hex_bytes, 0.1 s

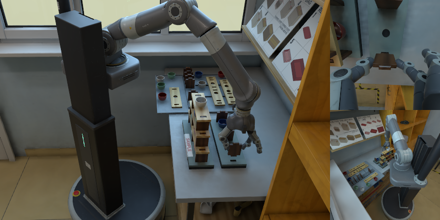R 315 906 1022, -1 100 1, 100 1 5, 48, tips 0 -37 176, 30 94 176, 0 34 178, -30 96 176. Base. Camera 1015, 1 58 82, 100 -1 0

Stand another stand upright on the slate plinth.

7F27FD81E800800800C87800800800800800800800800800800800800800800800
